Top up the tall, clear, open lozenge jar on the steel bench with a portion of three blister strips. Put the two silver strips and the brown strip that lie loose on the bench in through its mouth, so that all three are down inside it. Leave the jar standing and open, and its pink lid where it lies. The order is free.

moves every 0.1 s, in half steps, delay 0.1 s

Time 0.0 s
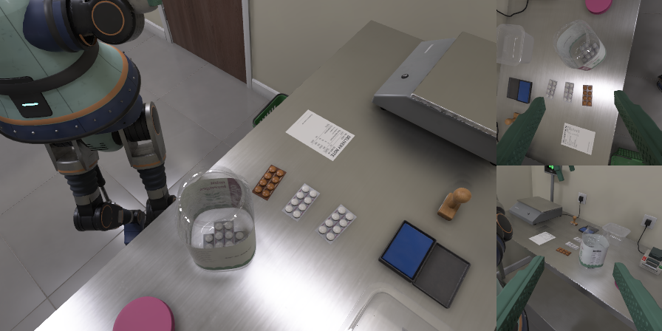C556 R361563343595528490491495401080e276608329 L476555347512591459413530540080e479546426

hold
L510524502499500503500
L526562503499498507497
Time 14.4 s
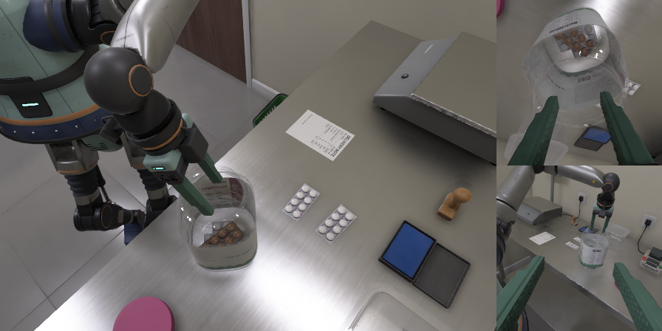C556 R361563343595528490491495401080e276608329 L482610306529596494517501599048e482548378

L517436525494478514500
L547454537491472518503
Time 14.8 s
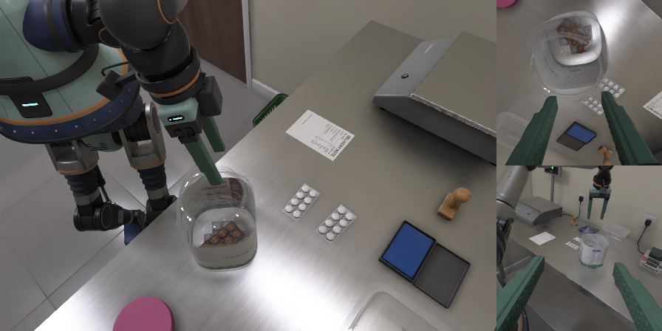C556 R361563343595528490491495401080e276608329 L488597312518598493498508600051e484547386

L576502545492470520500
L575510543491472518504
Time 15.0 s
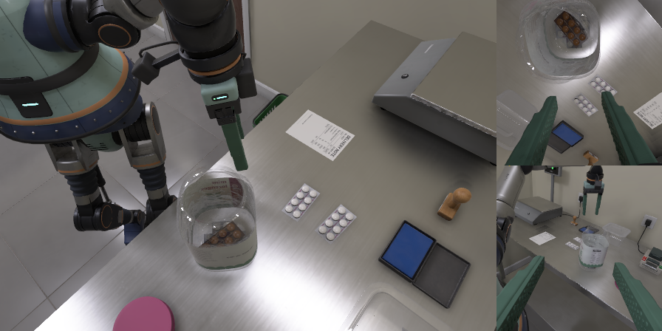C556 R361563343595528490491495401080e276608329 L496596317511599491486511598051e488551391

L574522541491472518500
L571532540491470518500
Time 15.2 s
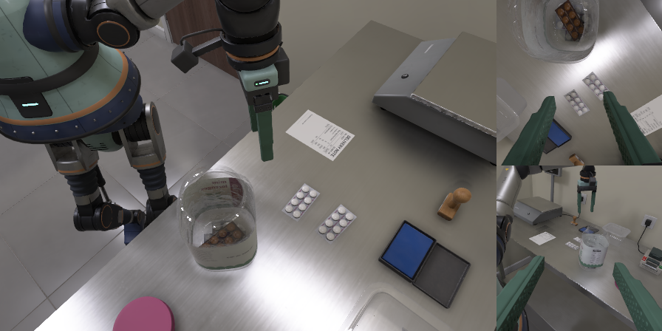C556 R361563343595528490491495401080e276608329 L504598322505599488474513596055e492557396

L567544536491470518500e530578530
L559554533493470517503e529594522
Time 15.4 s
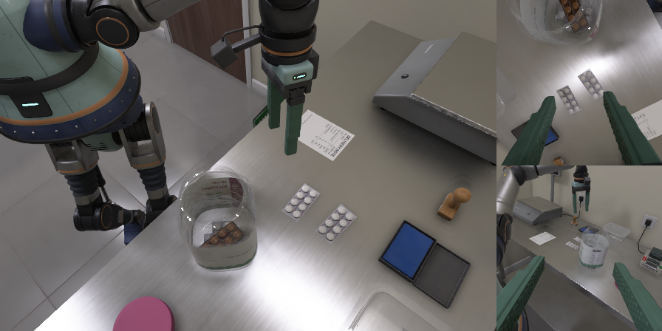C556 R361563343595528490491495401080e276608329 L512602327499599484462514592055e496564401

L549560527493474517500e524614508
L538560519492476515500e519638484
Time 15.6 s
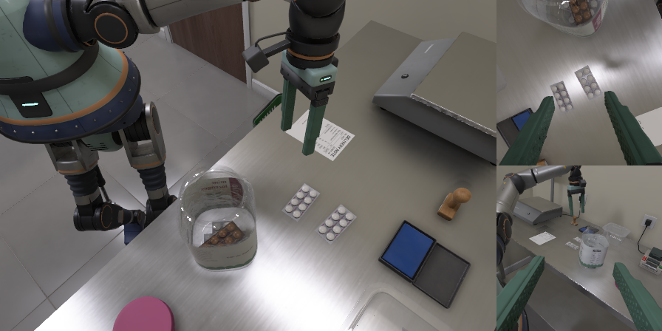C556 R361563343595528490491495401080e276608329 L518608330494598481452514586058e499574403

L531566514494476514500e502640472
L529578514493472517500e492612488
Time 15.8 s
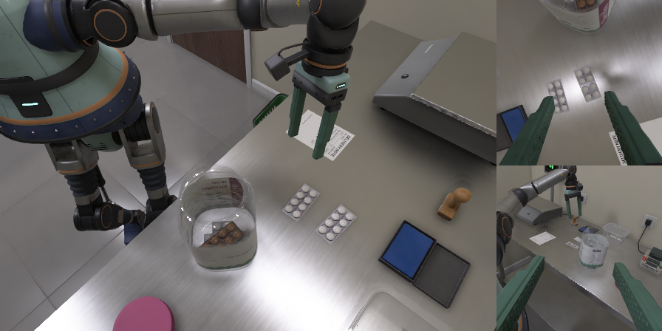C556 R361563343595528490491495401080e276608329 L522615332489597477443513581058e501590402

L525586514493470517504e487584511
L521588514493470517500e487564527
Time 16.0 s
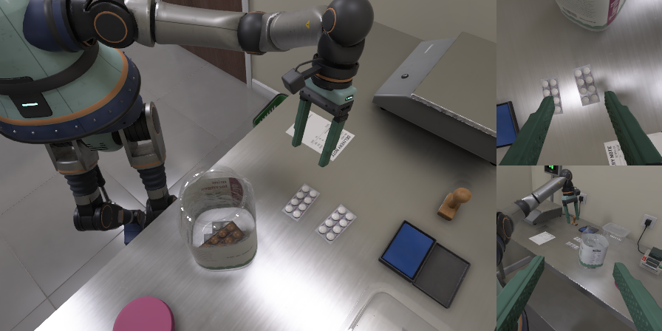C556 R361563343595528490491495401080e276608329 L525625333485595473434511574062e500603400

L514588506491470518500e486548536
L511588504491470518500e483548533
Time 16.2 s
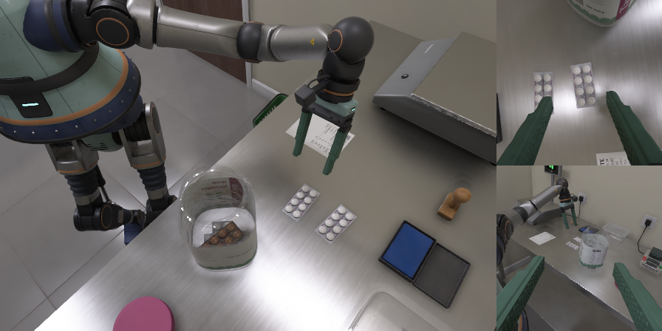C556 R361563343595528490491495401080e276608329 L527635334482593468425508566062e498610403

L507586501491470518504e479554521
L504588498491472518500
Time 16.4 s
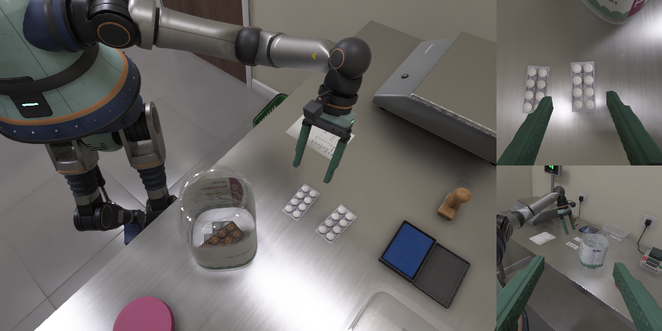C556 R361563343595528490491495401080e276608329 L528644335479590462418505557066e497616406

L504568498494478514500
L502532499
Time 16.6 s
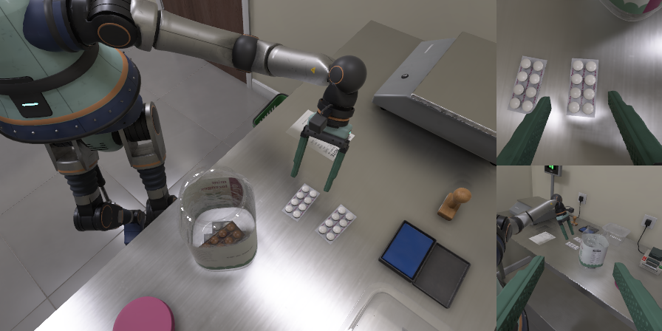C556 R361563343595528490491495401080e276608329 L528654335477588457412501548066e494622408

L500506500498498501500
hold
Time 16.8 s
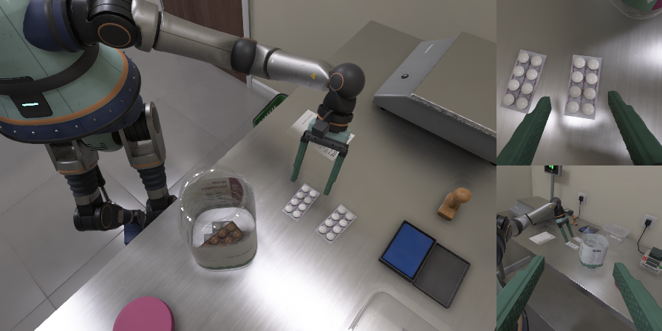C556 R361563343595528490491495401080e276608329 L528656335477587456411500546066e493624409

hold
L495518494
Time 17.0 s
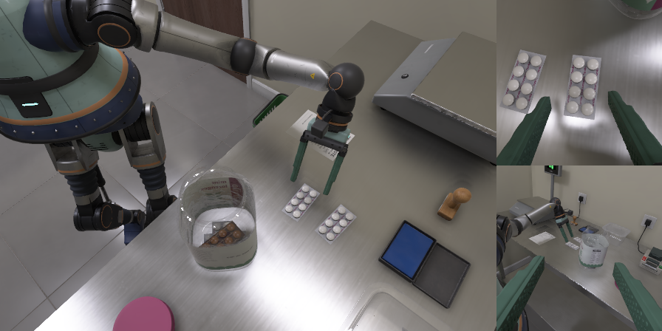C556 R361563343595528490491495401080e276608329 L528656335477587456411500546066e493625409

L490538489
L494540492
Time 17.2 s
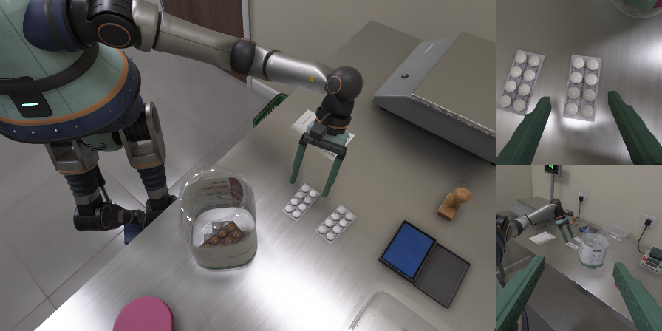C556 R361563343595528490491495401080e276608329 L527659334477587456411500546066e492625409

L498532496
L499518498
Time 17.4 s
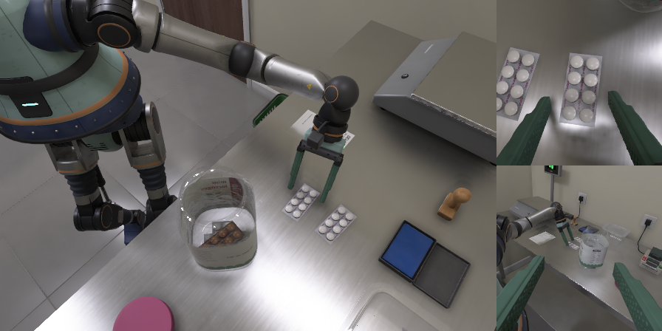C556 R361563343595528490491495401080e276608329 L527663333477587456411500546066e491627409

L500506500
hold
